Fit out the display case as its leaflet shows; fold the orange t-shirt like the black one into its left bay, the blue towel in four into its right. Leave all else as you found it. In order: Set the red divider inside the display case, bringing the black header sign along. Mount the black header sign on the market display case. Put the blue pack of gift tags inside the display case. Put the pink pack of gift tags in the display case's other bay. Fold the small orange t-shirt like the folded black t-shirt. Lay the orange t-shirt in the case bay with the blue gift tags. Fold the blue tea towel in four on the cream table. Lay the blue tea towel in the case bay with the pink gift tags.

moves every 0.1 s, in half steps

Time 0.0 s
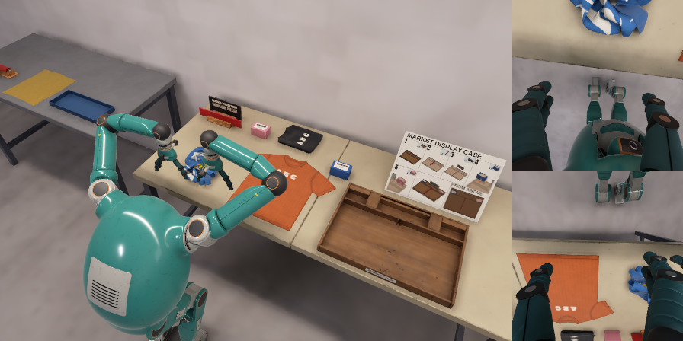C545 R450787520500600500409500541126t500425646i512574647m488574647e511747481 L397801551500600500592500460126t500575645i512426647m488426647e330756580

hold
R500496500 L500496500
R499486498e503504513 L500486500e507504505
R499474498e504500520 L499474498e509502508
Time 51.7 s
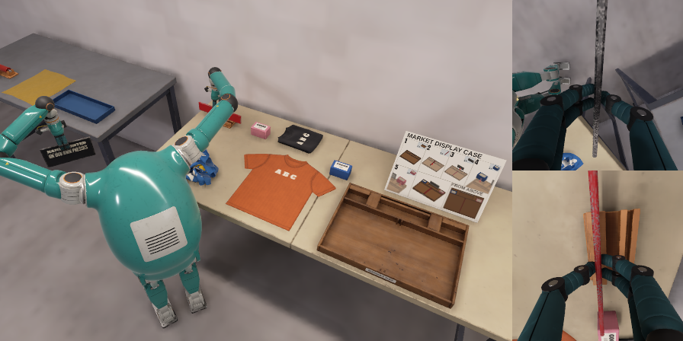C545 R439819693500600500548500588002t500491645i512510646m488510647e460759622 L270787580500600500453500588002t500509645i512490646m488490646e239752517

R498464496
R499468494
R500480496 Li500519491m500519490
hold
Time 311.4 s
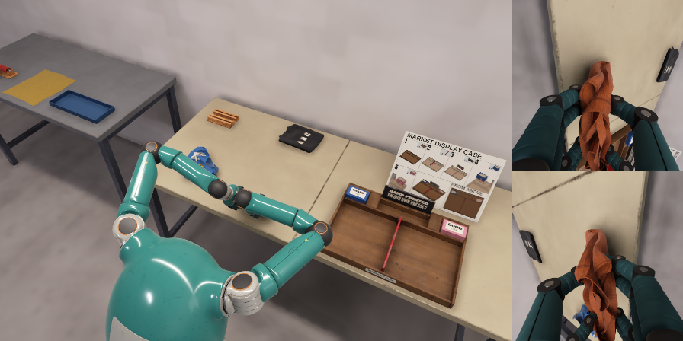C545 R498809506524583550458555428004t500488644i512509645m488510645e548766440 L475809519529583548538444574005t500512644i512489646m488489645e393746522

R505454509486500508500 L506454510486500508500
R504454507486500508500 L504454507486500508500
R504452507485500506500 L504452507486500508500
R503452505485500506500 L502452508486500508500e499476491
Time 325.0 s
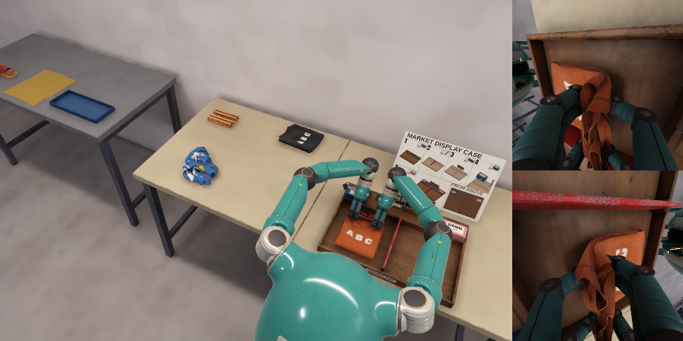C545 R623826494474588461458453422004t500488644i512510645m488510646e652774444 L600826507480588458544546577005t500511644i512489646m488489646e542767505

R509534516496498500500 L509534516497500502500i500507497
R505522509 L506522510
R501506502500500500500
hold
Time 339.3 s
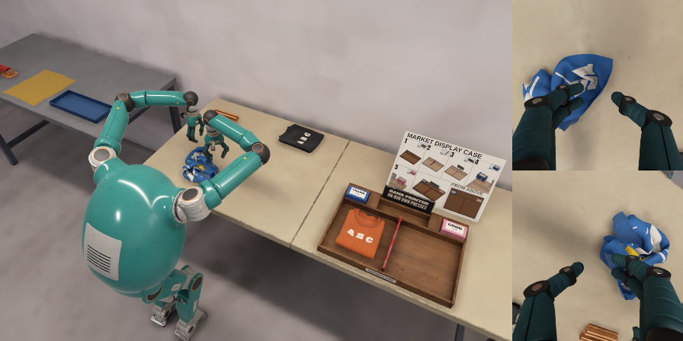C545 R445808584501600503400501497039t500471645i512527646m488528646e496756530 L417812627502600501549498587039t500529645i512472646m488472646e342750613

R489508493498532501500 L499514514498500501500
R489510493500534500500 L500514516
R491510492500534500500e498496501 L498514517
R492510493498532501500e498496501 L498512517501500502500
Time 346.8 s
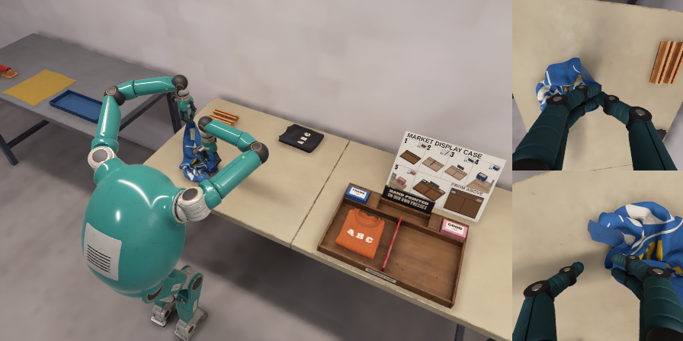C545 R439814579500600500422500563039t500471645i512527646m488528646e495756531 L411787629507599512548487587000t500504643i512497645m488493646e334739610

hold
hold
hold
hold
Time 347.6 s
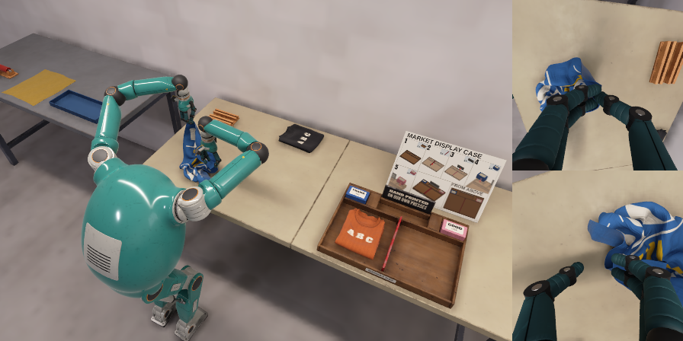C545 R439814579500600500422500563039t500471645i512527646m488528646e495756531 L411787629507599511548487587000t500504643i512497645m488493646e334739610

hold
hold
hold
hold
hold
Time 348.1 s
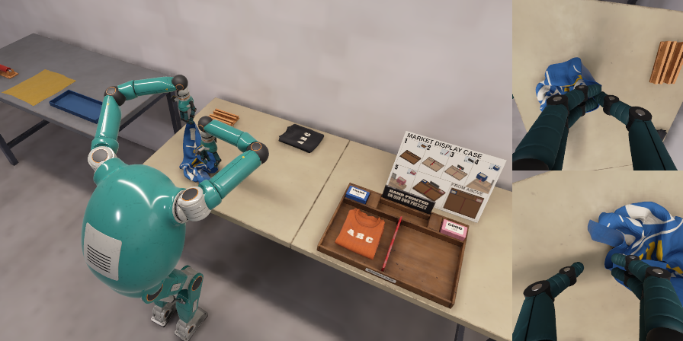C545 R439814579500600500422500563039t500471645i512527646m488528646e495756531 L411787629507599511548487587000t500504643i512497645m488493646e334739610

R507496496506488503500t500497500i500503500m500503500 L501492495502500499500
R514492492510474506500t500496500i500504500m500504500 L503484489
R518490492511468507500 L505478485503500498500
R517490493509468508500 L506480487
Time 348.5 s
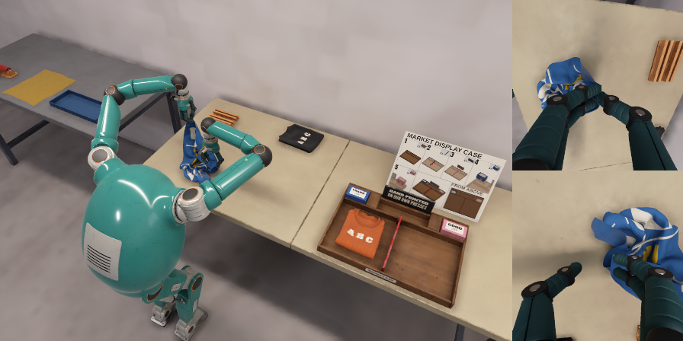C545 R441813578496600505413494550046t500468645i512531646m488531646e499757527 L411784627508599513548485587000t500504643i512497645m488493646e334738609

R515492494509468508500 L505480488502500499500
R515492494511468507500 L505480488502500499500
R517492493511470507500 L505480488503500498500e500484493
R517492493510470510500 L505482488
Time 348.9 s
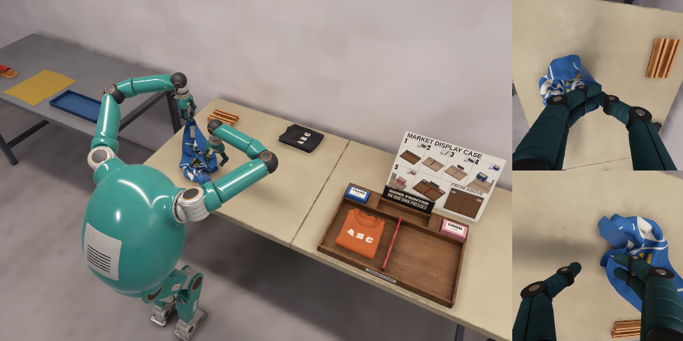C545 R444811577489599512405486527047t500467645i512531646m488531646e505759519 L412780624508599515548483586000t500504643i512497645m488493646e335735608

R515494494509468508500 L505480488502500499500
R513496495511468507500e519506466 L505482488502500499500
R511496496511468507500e518504467 L505482488503500498500
R513496495509468508500 L505480488
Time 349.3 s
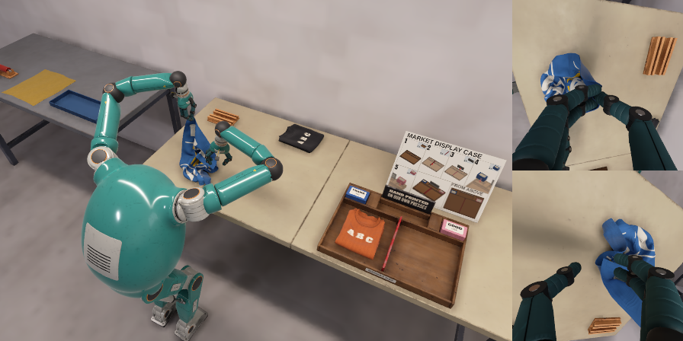C545 R447810575479597516402479502047t500467645i512531646m488531646e509760512 L413776622509598517547481586000t500504643i512497645m488494646e335733607

R512498497509470508500 L506480490502500499500
R512500497511470507500 L506482490502500499500
R511500496516470507500 L505482488
R510500497518472508500 L505482488502500499500
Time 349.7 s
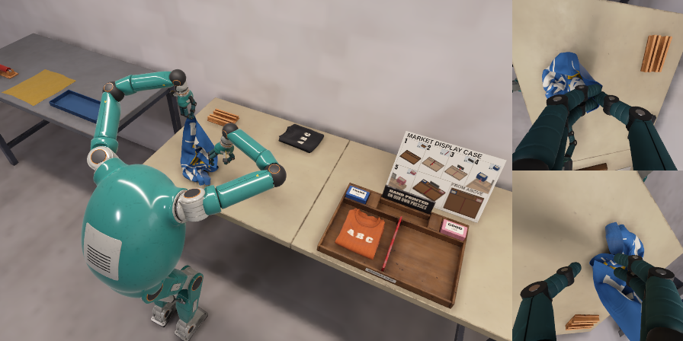C545 R449809575471594517405474481047t500467645i512531646m488531646e512763506 L414772620510598518547479586000t500504643i512497645m488494646e336731606

R510500497522474506500 L506482490502500499500
R511500498524476505500 L504482491502500499500
R511500498522476506500 L504482491502500499500
R511502498523476508500 L504482491
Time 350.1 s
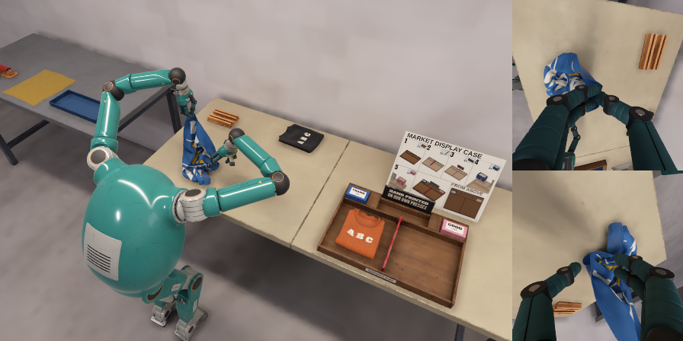C545 R451809574461588527413475456047t500467645i512531646m488531646e515766498 L415768617511597519547478585000t500504643i512497645m488494646e337729605

R512502500525476507500 L504482491502500499500
R512502500524476505500 L506482490
R510502501522476506500e507510468 L506482490502500499500
R509502504523476508500e504510475 L504482491502500499500
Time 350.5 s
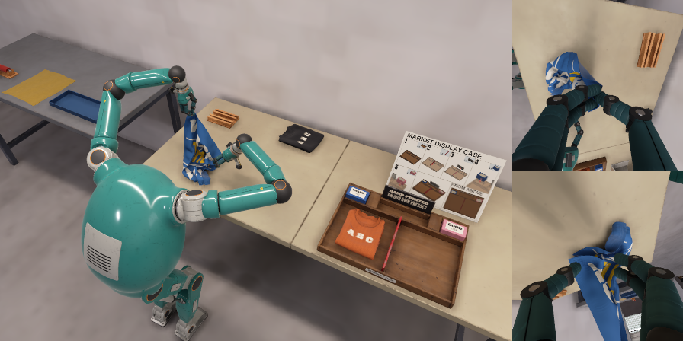C545 R453809575452581534424481438047t500467645i512531646m488531646e517769490 L417764615512597521547476585000t500504643i512497645m488494646e338727604

R509502504523476508500 L504482491
R511500503525476507500 L506482490502500499500
R511502503524476505500 L507484492
R509502504524476505500 L505482493502500499500
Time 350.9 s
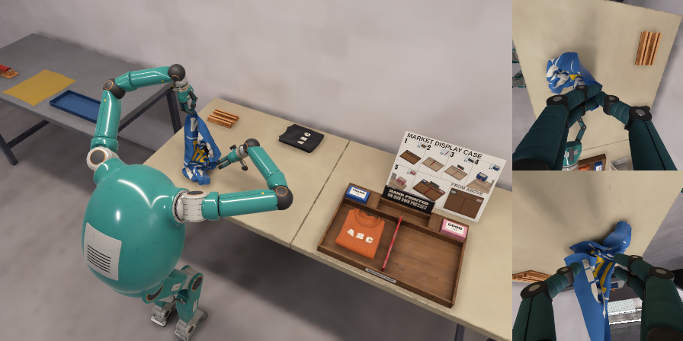C545 R455809576442572537438490422047t500467645i512531646m488531646e517773485 L418760613512597522547475585000t500504643i512497645m488494646e340725603

R507502505523474508500 L504482491
R506502506522476506500 L504484491502500499500
R504502502514486504500
hold
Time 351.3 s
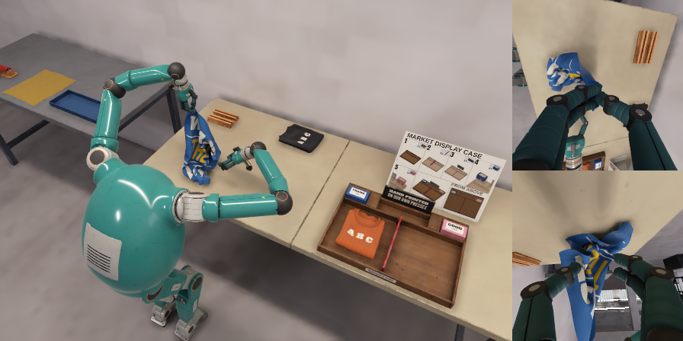C545 R457809577433564537451499413047t500467645i512531646m488531646e517778484 L419757612513597523547474585000t500504643i512497645m488494646e341724602

hold
L500500500
hold
hold
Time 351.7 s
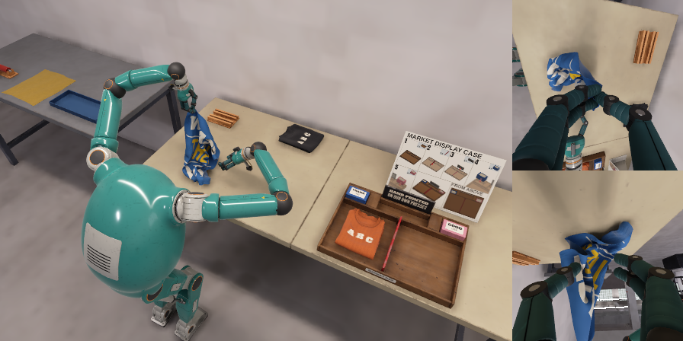C545 R456809576433564537451499413047t500467645i512531646m488531646e517778484 L419757612513597523547474585000t500504643i512497645m488494646e341724602

hold
hold
hold
hold
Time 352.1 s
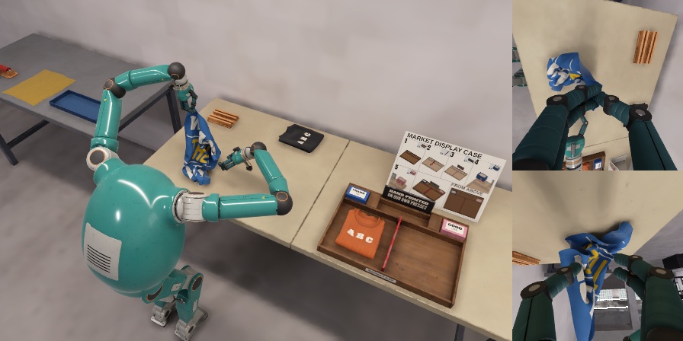C545 R456809576433564537451499413047t500467645i512531646m488531646e517778484 L419757612513597523547474585000t500504643i512497645m488494646e341724602

hold
hold
hold
hold
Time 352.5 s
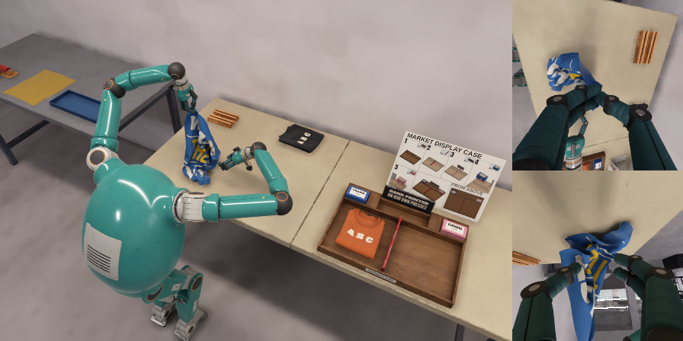C545 R456809576433564537451499413047t500467645i512531646m488531646e517778484 L419757612513597523547474585000t500504643i512497645m488494646e341724602

hold
hold
hold
hold
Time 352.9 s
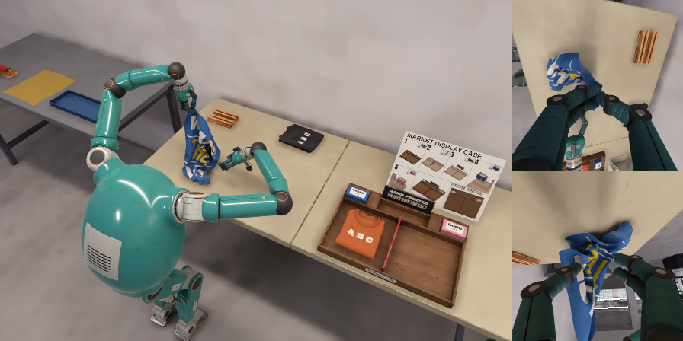C545 R456809576433564537451499413047t500467645i512531646m488531646e517778484 L419757612513597523547474585000t500504643i512497645m488494646e341724602

hold
hold
hold
R509500495 L510494485503502501500
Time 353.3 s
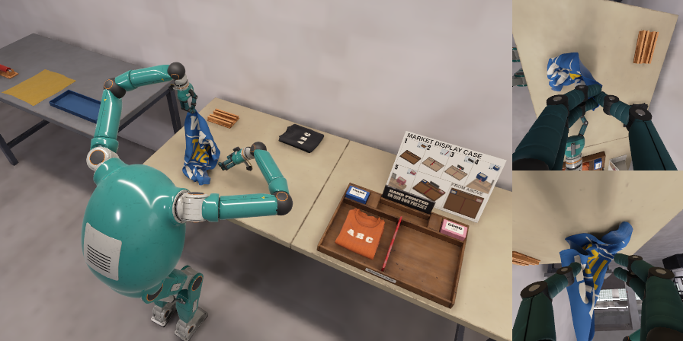C545 R456809576433564537451499413047t500467645i512531646m488531646e517778484 L419757612513597523547474585000t500504643i512497645m488494646e341724602

R516500488 L522488471503506501500
R520500483 L528486465503506501500
R521500485 L528486465504506500500
R520500486e502486483 L527486466504506500500
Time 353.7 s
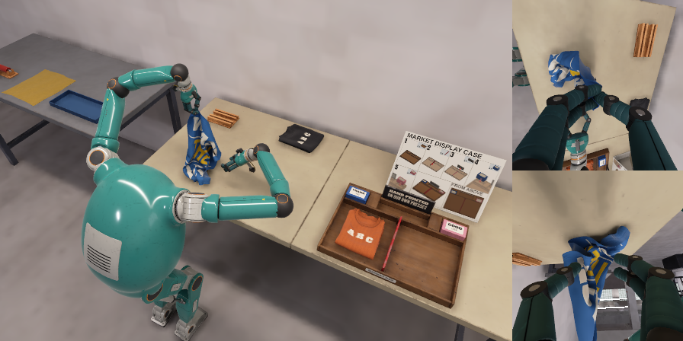C545 R460809574433564537451499413047t500467645i512531646m488531646e518777480 L424754605513596525550472582000t500504643i512497645m488494646e346721599

R520500486 L527488466503506501500
R520498486 L527488466502506499500e522484482
R521500485 L527486466502506499500
R521500485 L527486466504504500500
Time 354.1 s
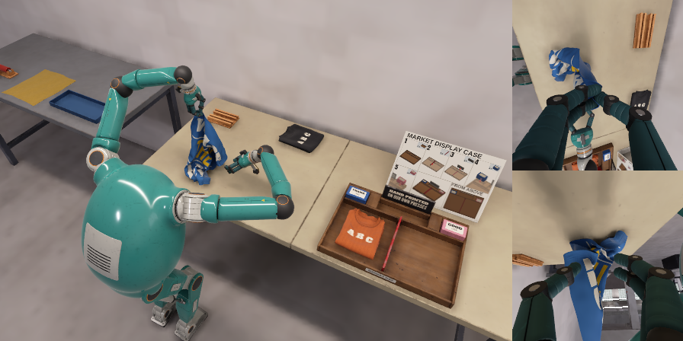C545 R465809571433564537451499413047t500467645i512531646m488531646e518775476 L430751598515595526554470579000t500504643i512497645m488494646e352718596

R519502484 L527488466504504500500
R519500484501500497500 L527488466504506500500
R520500486 L527486466503506501500
R520500486 L527486466503506501500
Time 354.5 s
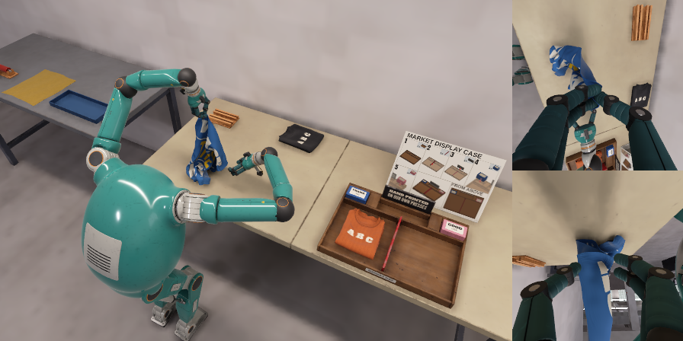C545 R469809567433565537451500413047t500467645i512531646m488531646e518773472 L436749591515595528557468576000t500504643i512497645m488494646e358716591

R521500485 L527488466503506501500
R519500484 L525488467504506500500
R518500487 L524488470
R511500491 L515492482502502499500
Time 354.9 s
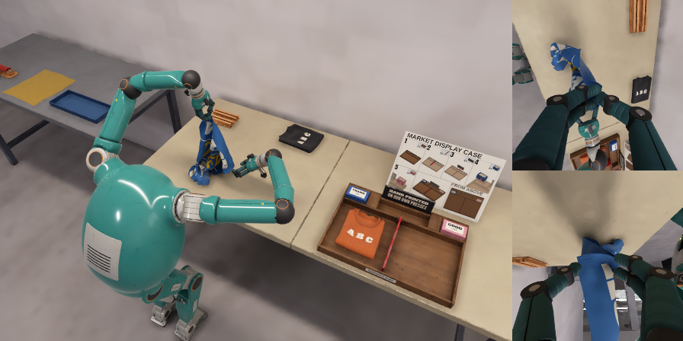C545 R473809565434565537451500413047t500467645i512531646m488531646e518772469 L441746584516594530560467573000t500504643i512497645m488494646e364714587

hold
L500500500
hold
hold
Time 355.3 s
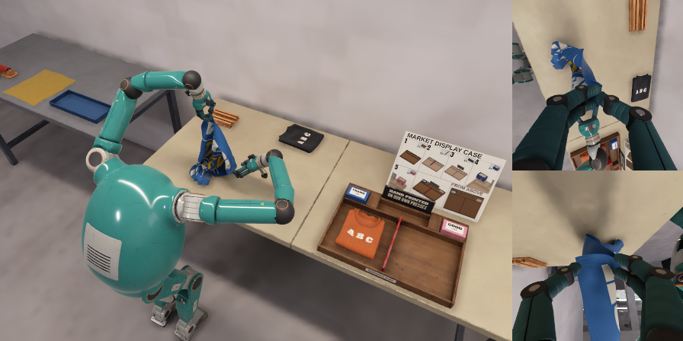C545 R474809564433565537451500413047t500467645i512531646m488531646e518772468 L442745583516594530560466573000t500504643i512497645m488494646e365714586

hold
hold
hold
hold
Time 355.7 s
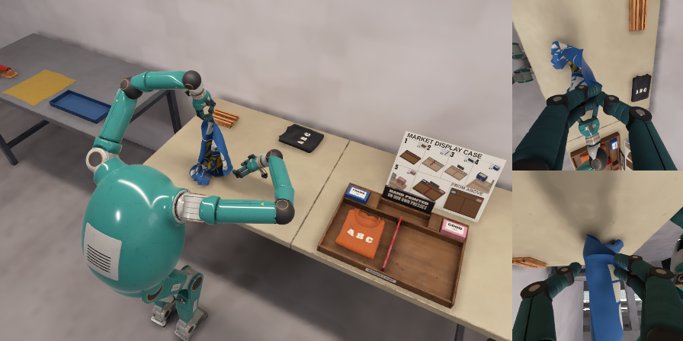C545 R474809564433565537451500413047t500467645i512531646m488531646e518772468 L442745583517594530560466572000t500504643i512497645m488494646e365714586

hold
hold
hold
hold
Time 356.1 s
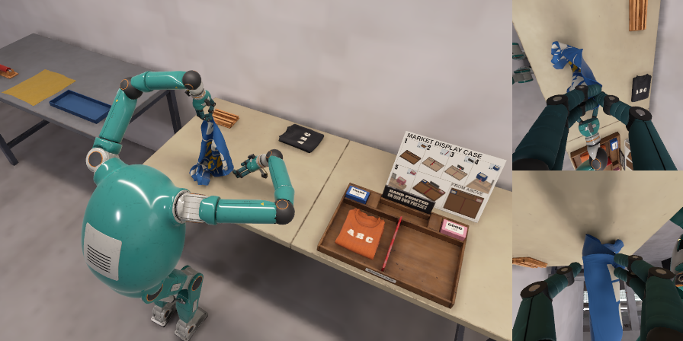C545 R474809564433565537451500413047t500467645i512531646m488531646e518772468 L442745583517594530560466573000t500504643i512497645m488494646e365714586

hold
hold
hold
hold
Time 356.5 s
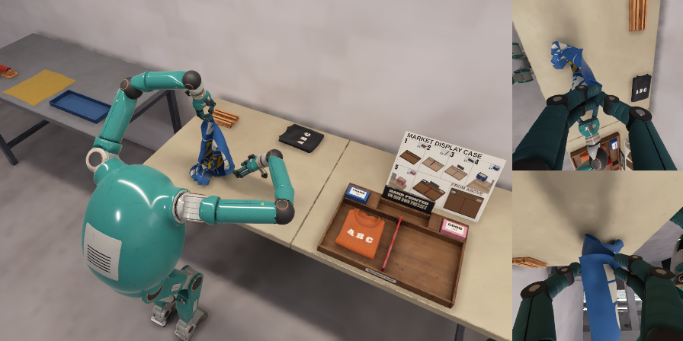C545 R474809564433565537451500413047t500467645i512531646m488531646e518772468 L442745583517594530560466573000t500504643i512497645m488494646e365714586

hold
hold
hold
hold
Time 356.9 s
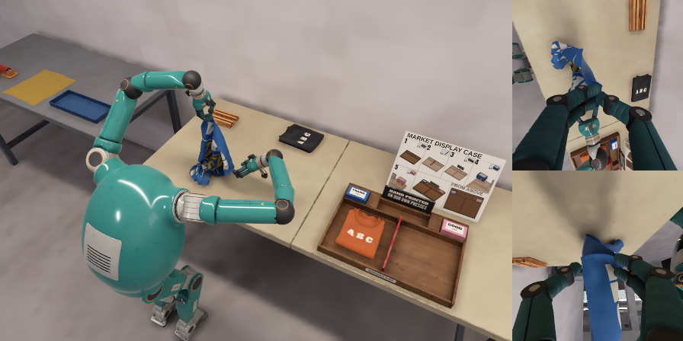C545 R474809564433565537451500413047t500467645i512531646m488531646e518772468 L442745583517594530560466573000t500504643i512497645m488494646e365714586

hold
hold
hold
hold
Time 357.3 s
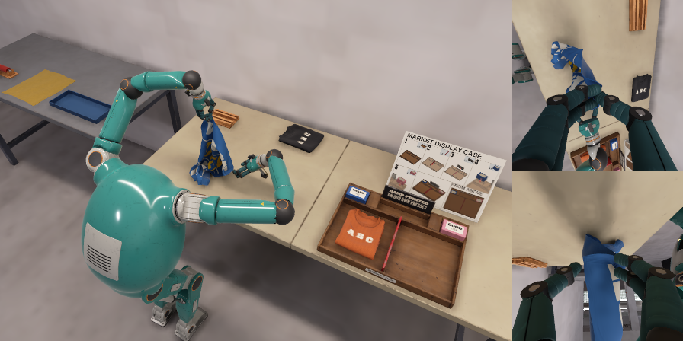C545 R474809564433565537451500413047t500467645i512531646m488531646e518772468 L442745583517594530560466573000t500504643i512497645m488494646e365714586

R509498508488506500500
R520496514477512500500
R522496517471516498500
R520498518469516499500
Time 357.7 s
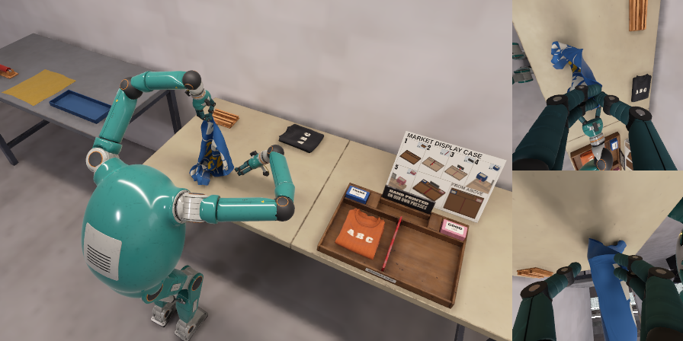C545 R476809566436569534446491416047t500467645i512531646m488531646e518772473 L442745583516594530560466573000t500504643i512497645m488494646e365714586

R518498519469516499500
R517496518471516498500
R515496517471516498500
R513498518471514498500e497490546
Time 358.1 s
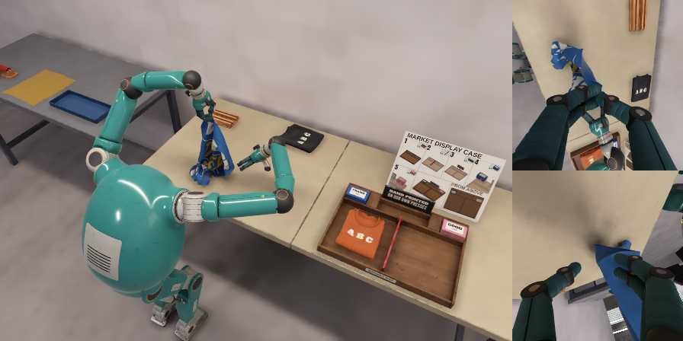C545 R481808570440576525436474427047t500467645i512531646m488531646e518772483 L442745583516594530560466573000t500504643i512497645m488494646e365713586

R511498519471514498500
R511498519473516497500
R508500518472518496500
R507498519474518494500
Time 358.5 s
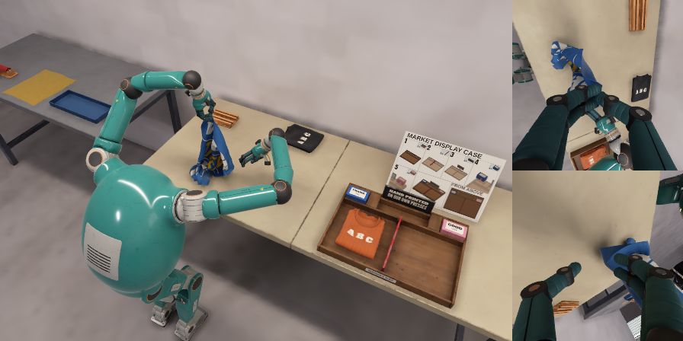C545 R483808574444582514427460445047t500467645i512531646m488531646e516770493 L442745583516594530560466573000t500504643i512497645m488494646e365714586

R505498520474518492500
R505500520474518492500
R505500520473518493500
R503500521474518494500
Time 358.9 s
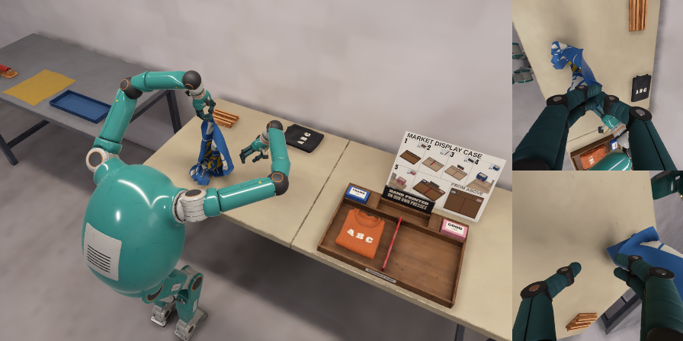C545 R485808578450587505418455464047t500467645i512531646m488531646e514769503 L442745583516594530560466573000t500504643i512497645m488494646e365714586

R501500522475520493500
R500500521474520492500
R499500519474518492500
R499500519474518492500
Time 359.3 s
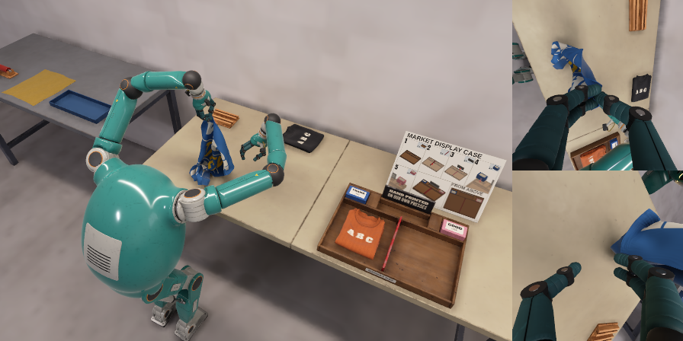C545 R485808582454589496413454483047t500467645i512531646m488531646e509767513 L442745583516594530560466573000t500504643i512497645m488494646e365714586

R497498515474518494500
R496500514474518494500
R493500511474518492500
R491500508475518489500
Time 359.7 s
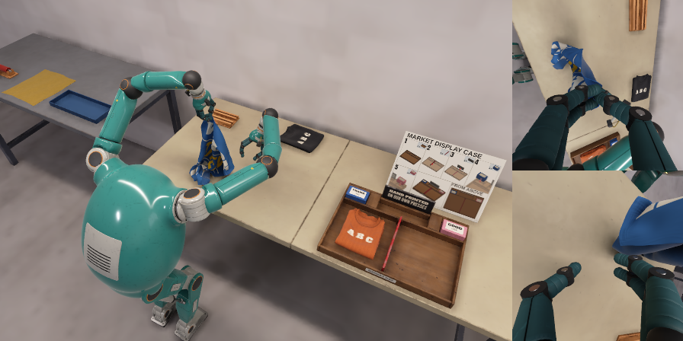C545 R484808585457589483410458506047t500467645i512531646m488531646e504766522 L442745583516594530560466573000t500504643i512497645m488494646e365714586

R488500507475518489500
R483500507477520488500
R479502508477520488500e474486531
R475502505477518488500
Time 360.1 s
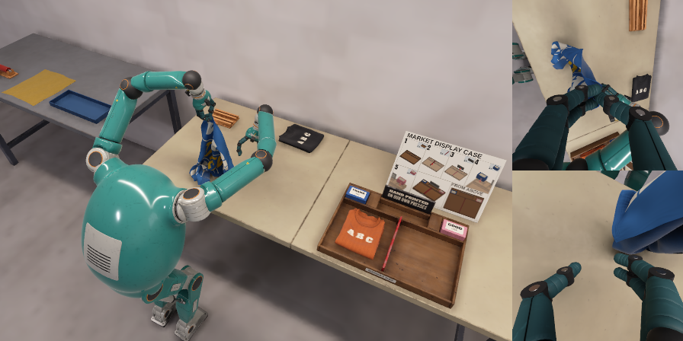C545 R481808587462588472409469527047t500467645i512531646m488531646e498764529 L442745583516594530560466573000t500504643i512497645m488494646e365713586

R471502505477518488500
R469502506477518488500e469488530
R467502503476518486500e469486530
R469500502479518487500e471486526
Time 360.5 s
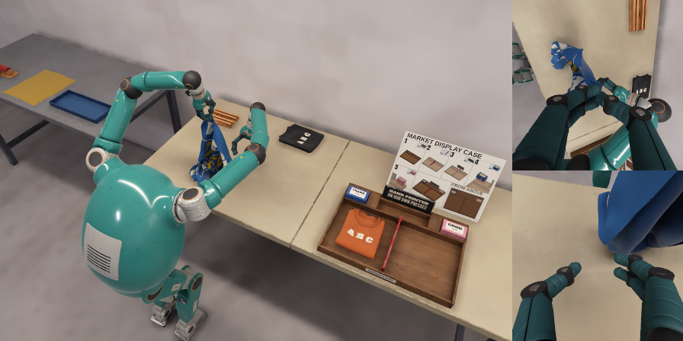C545 R475809587466586462411484543047t500467645i512531646m488531646e491761536 L442746583516594530560466573000t500504643i512497645m488494646e365713586

R479502500487510494500
R494500501496504498500
hold
hold
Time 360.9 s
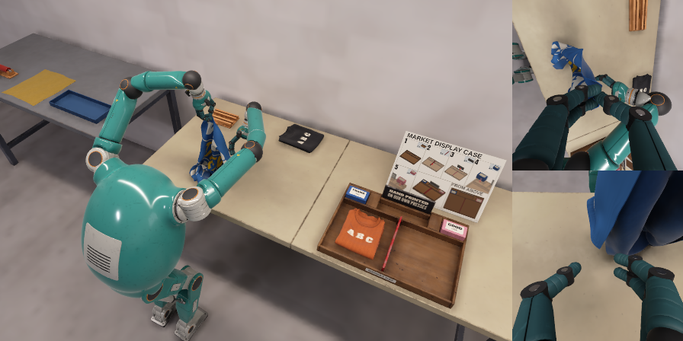C545 R472809588467585458413490549047t500467645i512531646m488531646e489760538 L442746583516594530560466573000t500504643i512497645m488494646e365713586

hold
hold
hold
R492502486t500501500
R483504475t500504499i500497500m500497500
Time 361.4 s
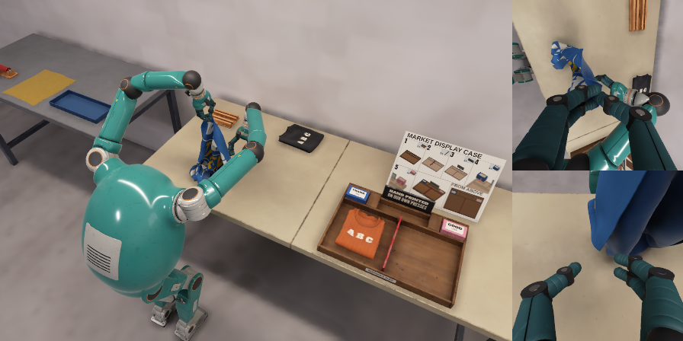C545 R471809586467585458413490548047t500468645i512531646m488531646e490760537 L442745583517594530560466573000t500504643i512497645m488494646e365713586

R481504472499500498500t500503500
R481502472t500503500i500498500m500498500
R481502472497500499500t500507499i500495499m500495499
R480504470497500499500t500501500i500499500m500499500
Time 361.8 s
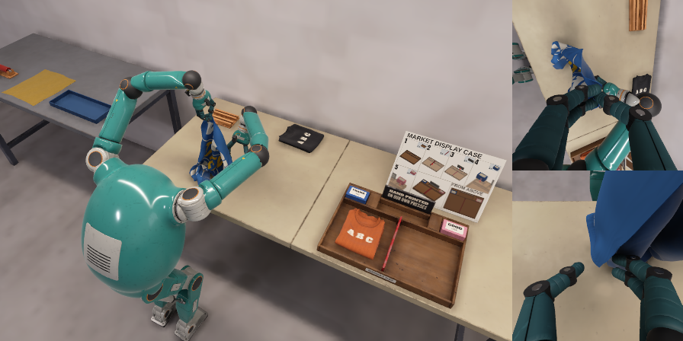C545 R467810579468584457413491548037t500473645i512527646m488527646e496760532 L442745583517594530560466573000t500504643i512497645m488494646e365713586

R480504470499500498500t500505499i500496500m500496500
R482504473499500498500t500497501i500501501m500501501
R488502484e507492492
Rt500497501
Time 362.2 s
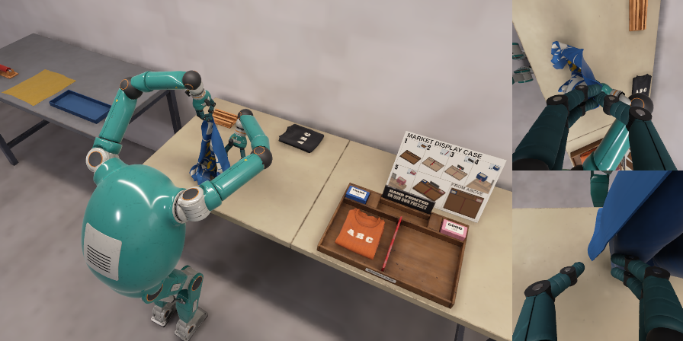C545 R464811574469585457413493548038t500472645i512527647m488527647e499759528 L442746583516594530560466573000t500504643i512497645m488494646e365713586

hold
hold
hold
hold
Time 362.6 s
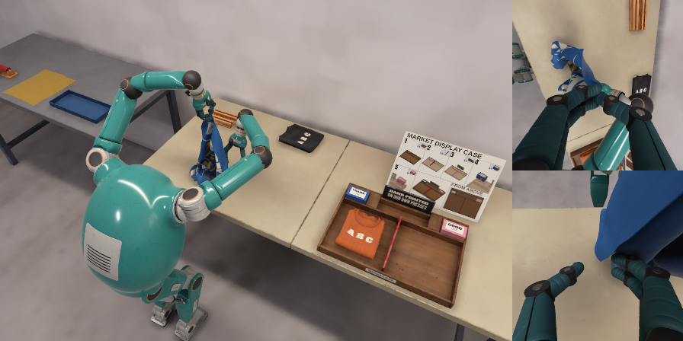C545 R464811574469585457413493548039t500471646i512528647m488528647e499759528 L442745583517594530560466572000t500504643i512497645m488494646e365714586

hold
hold
hold
hold
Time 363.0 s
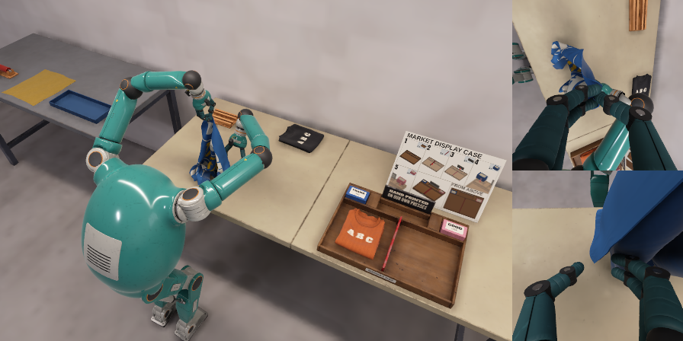C545 R464811575469585457413493548039t500471646i512528647m488528647e499759528 L442745583517594530560466573000t500504643i512497645m488494646e365714586

hold
hold
hold
hold
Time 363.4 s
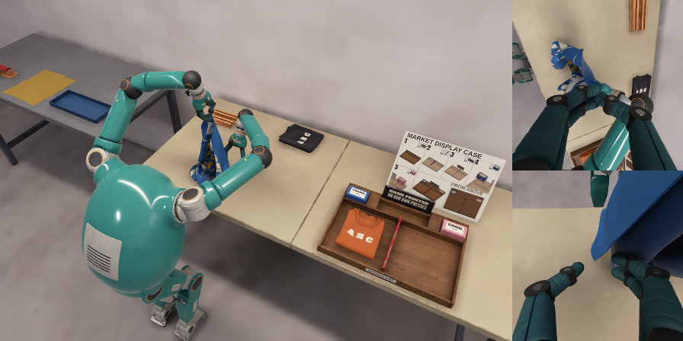C545 R464811575469585457413493548039t500471646i512528647m488528647e499759528 L442745583516594530560466573000t500504643i512497645m488494646e365714586

hold
hold
hold
hold
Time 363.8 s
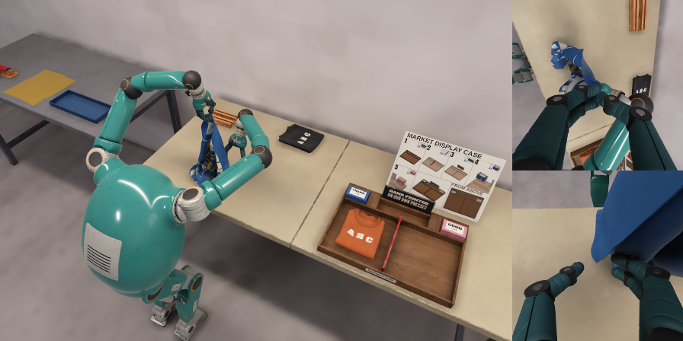C545 R464811575469585457413493548039t500471646i512528647m488528647e499759528 L442745583516594530560466573000t500504643i512497645m488494646e365714586

R502500499t500503500i500497500m500497500
R503500498t500503499m500497499
R503500498t500503500m500497500
R503500498t500503499i500498499m500497499
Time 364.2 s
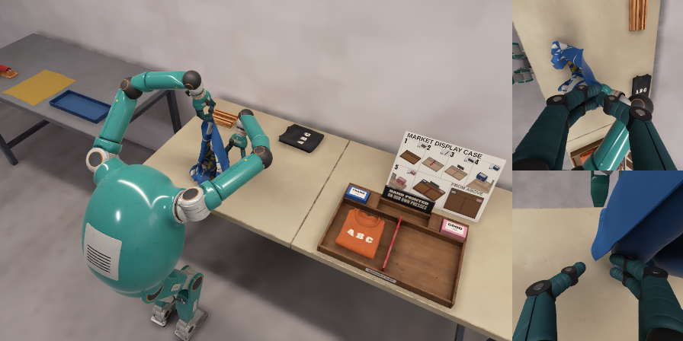C545 R464811574469585457413493548033t500474645i512525647m488525646e499759528 L442745583517594530560466573000t500504643i512497645m488494646e365714586

R503500498t500502500i500497500m500497500
R503500498t500502500i500497500m500498500
R503500498t500506499i500495499m500496499
R503500498t500501500i500499500m500499500
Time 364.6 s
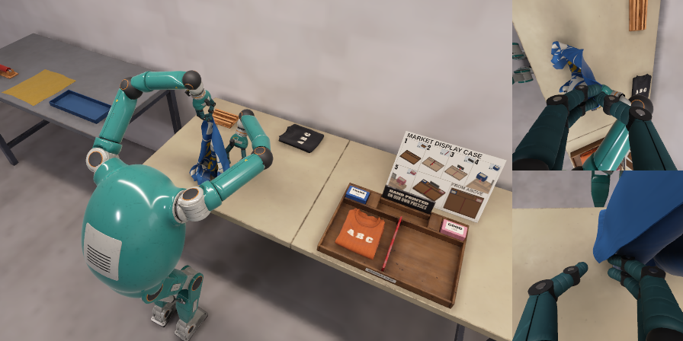C545 R465811574469585457413493548026t500478645i512521646m488522646e499759527 L442745583517594530560466573000t500504643i512497645m488494646e365714586

R503500498t500504499i500497499m500496499
Rt500498501i500501501m500501501
Rm500501501
hold
